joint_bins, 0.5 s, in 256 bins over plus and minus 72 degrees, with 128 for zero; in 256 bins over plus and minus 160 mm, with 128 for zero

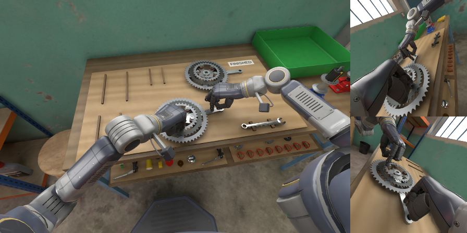R joints 74 67 -92 89 120 -60 -66, 457 -206 31, 5 34 -94, 37 87 34, 0, tips 21 44 81, 19 38 120, 6 44 74, -10 40 66, -23 39 60. L joints 36 30 -82 120 26 -63 15, 377 -77 51, 14 -31 -94, -62 72 -33, 0, tips 21 -45 80, 17 -50 125, 6 -44 74, -10 -40 67, -22 -39 60. Torso joints 507. Base. Camera 100 -12 537, 55 -8 -83, -15 -99 0

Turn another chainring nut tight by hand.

128 128 128 128 128 128 128 0 128 128 128 128 130 128 128 128 128 128 128 128 128 128 128 125 134 135 121 136 131 125 0 128 128 128 129 129 128 128 128 128 128 128 128 128 128 128 128 128 128 128
